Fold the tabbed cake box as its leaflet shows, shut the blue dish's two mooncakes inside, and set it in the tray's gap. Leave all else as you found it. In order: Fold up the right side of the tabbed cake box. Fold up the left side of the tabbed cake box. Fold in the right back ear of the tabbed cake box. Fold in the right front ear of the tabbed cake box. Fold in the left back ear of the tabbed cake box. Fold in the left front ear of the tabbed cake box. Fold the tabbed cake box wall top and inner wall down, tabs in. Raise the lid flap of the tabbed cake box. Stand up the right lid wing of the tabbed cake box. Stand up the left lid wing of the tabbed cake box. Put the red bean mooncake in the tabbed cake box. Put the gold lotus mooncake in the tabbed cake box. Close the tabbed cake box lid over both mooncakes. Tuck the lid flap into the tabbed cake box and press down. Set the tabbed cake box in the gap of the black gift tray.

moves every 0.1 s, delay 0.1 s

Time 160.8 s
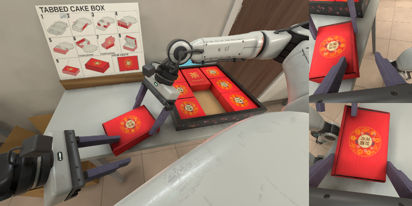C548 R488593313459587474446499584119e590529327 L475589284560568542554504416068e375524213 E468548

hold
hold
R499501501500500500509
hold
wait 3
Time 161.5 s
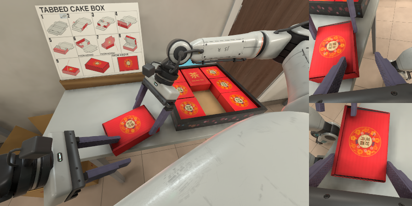C548 R488593313459587474446499584120e590529327 L475589283560568542554505416068e375524213 E468548

hold
hold
hold
R498500500502500496500
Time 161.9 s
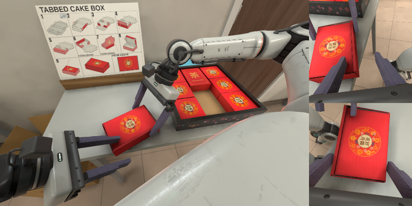C548 R488594313459588475446499584128e590529327 L475589283560568542554505416068e375524213 E468548

R495499497505500491500
R490498494508500487500
R486498492509500486500
R484498491509500486500e445474510
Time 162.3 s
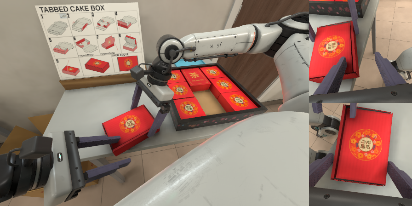C548 R485593311470593481446500584128e580525331 L475589283560568542554505416068e375524213 E468548

R484497490509500486500
R486497492509500487500
R490498494508500487500
R494500497506500490500
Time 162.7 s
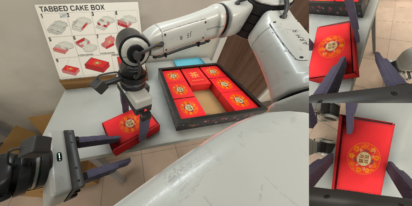C548 R479591307490599495446499584128e556513334 L475589283560568542554504416068e376524213 E468548

R497500499503499495500
hold
R500501501500500500500
R500501501500500500487
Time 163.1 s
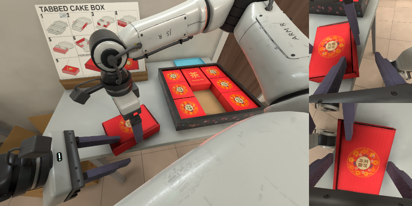C548 R477591306500600501445499584128e546510332 L475589283560568542554505416068e375524213 E468548

hold
hold
hold
hold
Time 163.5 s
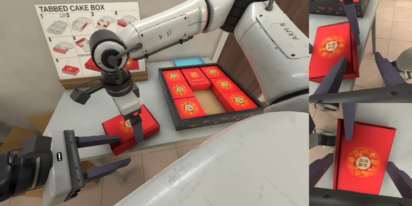C548 R477591306500600501445499584122e546510332 L475589283560568542554504416068e375524213 E468548

hold
hold
hold
hold
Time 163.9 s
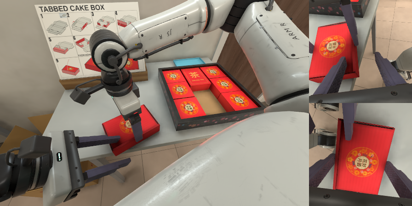C548 R477591306500600501445499584118e546510332 L475589283560568542554505416068e375524213 E468548

hold
hold
R500501501
hold
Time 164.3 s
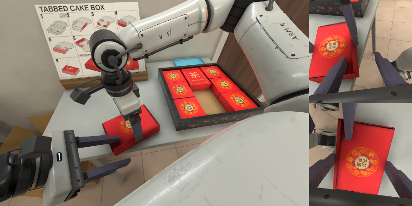C548 R477591306500600501446499584118e546510332 L475589283560568542554504416068e375524213 E468548

hold
hold
hold
L499500499
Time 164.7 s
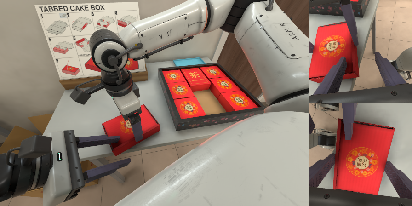C548 R477591306500600501446499584118e546510332 L475589283560568542554504416068e375524213 E468548

L495487498493500502515
L481478495493500506500
R500500500 L465476486491500511530
R500493500 L458477482490500514500e501478475
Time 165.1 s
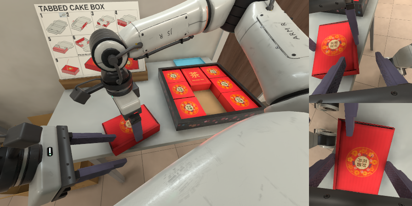C548 R477591306500600501445499584118e547510332 L471583281556574537554501416082e376519210 E468548

R500482500 L456478482490500515515e503479479
R499469500 L456477481490500515500e504482483
R501460500500503500500 L457478482490500515515e505483489
R508460503500513500500 L466483487490500515500
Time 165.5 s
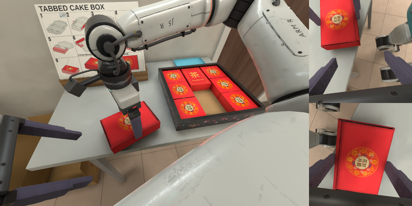C548 R478583306500600501445500584118e548507331 L452573273539588526554500416113e377511199 E468548

R516466507500522500500 L478489492490500514500
R527479511500525500500 L489495496494500509500
R535492514500526500500 L496498499498500504500
R538500515500526500500e543503495
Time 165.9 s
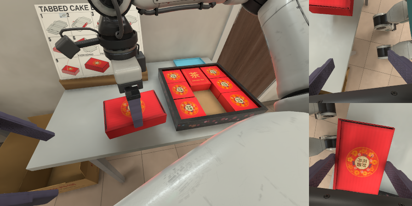C548 R485569309500600501471499596118e557501328 L442568269523596514554500416128e379505201 E468548

R539502516500526500500e543504493
R539502515500525499500e541507492
R539502515500525499500 L500501500
R539502516500526500500
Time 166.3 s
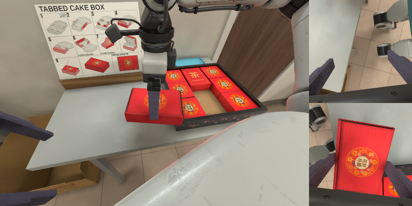C548 R502570316499600501511500599118e577504326 L442568269522597514554500416128e379504202 E468548

R539502516500526500500
R539502515500526499500
R538502516500525499500
R538502516500525499500
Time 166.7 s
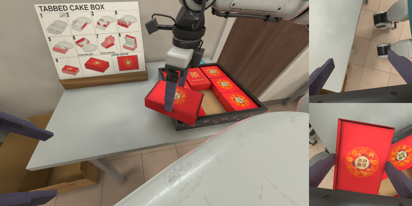C548 R519571323499600500549500587118e594512320 L442568269522597514554500416128e379504201 E468548

R539502516500526499500
R538501516500526500500
R538501516500526500500
R539501516501525499500
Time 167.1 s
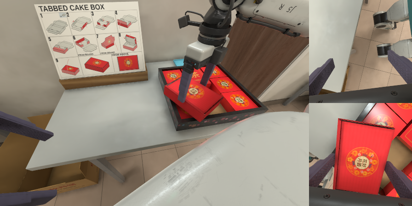C548 R536572330499600500579501561118e608522312 L442568269522597514554500416128e379504202 E468548

R538502515501525499500
R535501514500523499500
R531501513500518499500
R524501510500510499500
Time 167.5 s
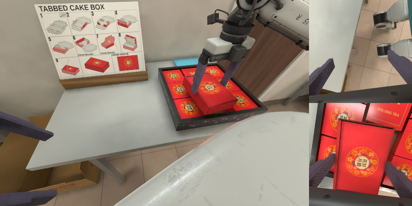C548 R553573337499600500596501527118e616532304 L442568269522597514554500416128e379504202 E468548

R517500507
R509500504
hold
hold
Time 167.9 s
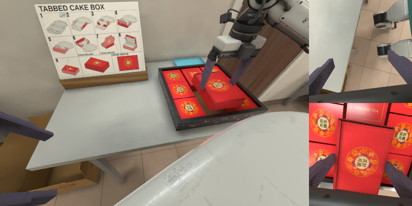C548 R561573340500600500598500518118e618535301 L442568269522597514554500416128e379504202 E468548

hold
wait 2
R500498499
hold
hold
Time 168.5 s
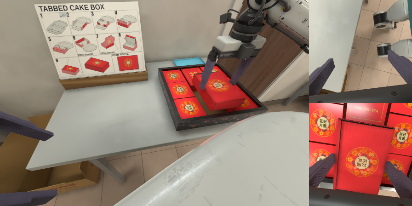C548 R561573340500600500598500518118e618535301 L442568269522597514554500416128e379504202 E468548

hold
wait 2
R498504500
R497509500
R498511501
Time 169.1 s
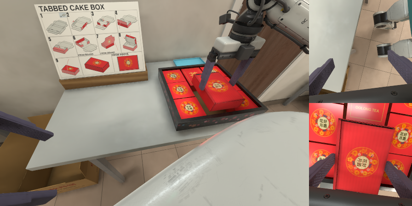C548 R560574340500600500598500518118e618535301 L442568269522597514554500416128e379504202 E468548

R500510500
R500509500
R500507500
R500506500
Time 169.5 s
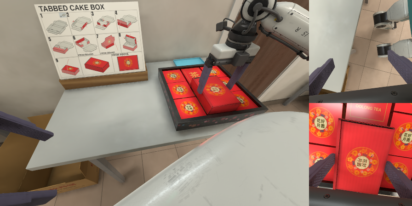C548 R560579340500600500598500518118e619536300 L442568269522597514554500416128e379504202 E468548

R500506500
hold
hold
hold
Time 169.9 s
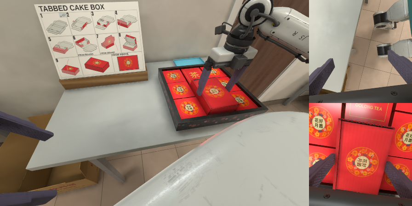C548 R560581340500600500598500518118e619537299 L442568269522597514554500416128e379504202 E468548

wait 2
R500505500
R500511500
R500514500
R500514500e501507497
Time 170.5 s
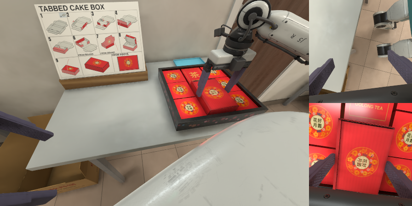C548 R560584340500600500598500518118e619537299 L442568269522597514554500416128e379504202 E468548

R500511500
R499507500
R500503500
hold
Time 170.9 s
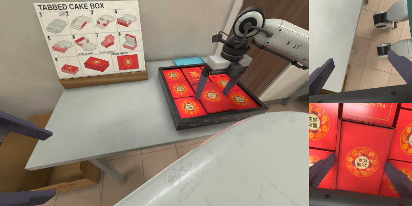C548 R560588340500600500598500518118e620538298 L442567269522597514554500416128e379504201 E468548

hold
R500500500
hold
R500501500500500500510
R500501500500500500506
hold
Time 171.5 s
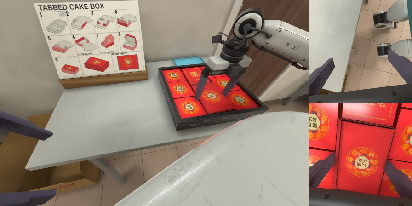C548 R560588340500600500598500518118e620539298 L442567269522597514554500416128e380504202 E468548

hold
hold
hold
R500500500
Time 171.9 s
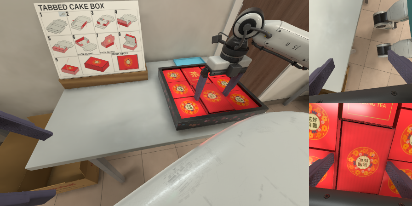C548 R560588340500600500598500518124e620539298 L442567269522597514554500416128e380504202 E468548

R500496500
R500489500
R500476500
R500465500
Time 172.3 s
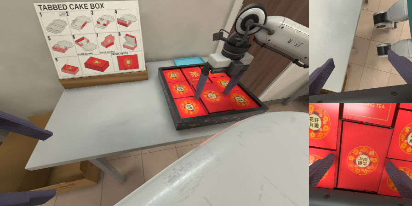C548 R560585340500600500598500518124e620538298 L442567269522597514554500416128e379504202 E468548

R500461500
R500463500500500500504
R500475500
R500489500
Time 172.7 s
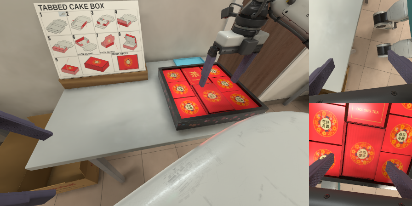C548 R560568340500600501598500518124e617534302 L442567269522597514554500416128e380504202 E468548

R500496500
R499497500
R498496500
R498496501
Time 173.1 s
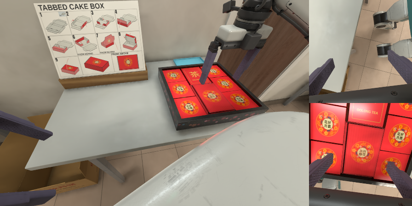C548 R560566340500600500598500518128e617533303 L442567269522597514554500416128e380504202 E468548

R499496501e500494501
R501497500e500496500
R501499500e500500499
Re500501501
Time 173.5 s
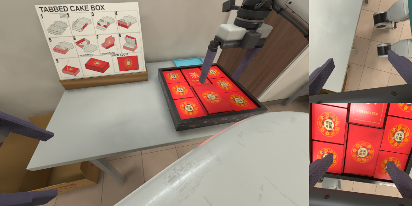C548 R560566340500600500598500518128e616532304 L442568269522597514554500416128e379504202 E468548

hold
hold
hold
hold
